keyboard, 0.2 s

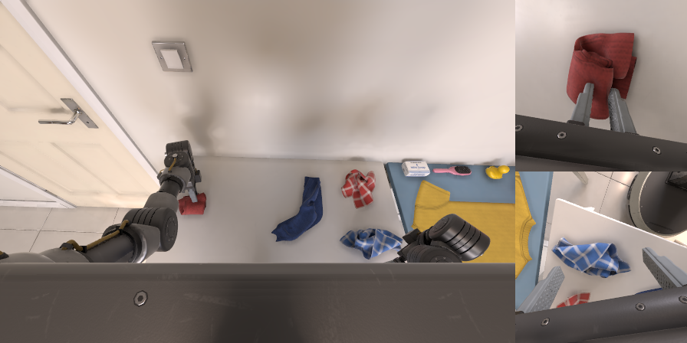R 421 687 119, 0 100 0, -86 0 -51, 110. L -248 817 359, 7 93 -37, -17 38 91, 22. Base. Head 0 60. Camera 1618, 0 87 50, 100 0 0

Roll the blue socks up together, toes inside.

L> a1 r5 w6 i4 j1 z8
